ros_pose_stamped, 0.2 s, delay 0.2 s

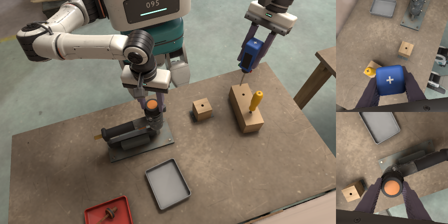R 481 -108 221, 0 0 -100, -49 -87 0, 48. L 455 233 280, 20 -35 -92, -86 -50 0, 42. Camera 884 -142 854, -50 10 -86, 30 95 -6
right_pose: {position: {x: 0.4806, y: -0.1080, z: 0.2212}, orientation: {x: -0.967, y: 0.255, z: 0.003, w: 0.001}}
right_gripper: {position: 0.0482}
left_pose: {position: {x: 0.4550, y: 0.2325, z: 0.2797}, orientation: {x: 0.848, y: -0.488, z: 0.179, w: 0.103}}
left_gripper: {position: 0.0418}

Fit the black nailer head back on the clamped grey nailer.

right_pose: {position: {x: 0.4800, y: -0.1083, z: 0.2182}, orientation: {x: -0.967, y: 0.255, z: 0.002, w: 0.001}}
right_gripper: {position: 0.0383}
left_pose: {position: {x: 0.4547, y: 0.2326, z: 0.2808}, orientation: {x: 0.848, y: -0.488, z: 0.179, w: 0.103}}
left_gripper: {position: 0.0318}
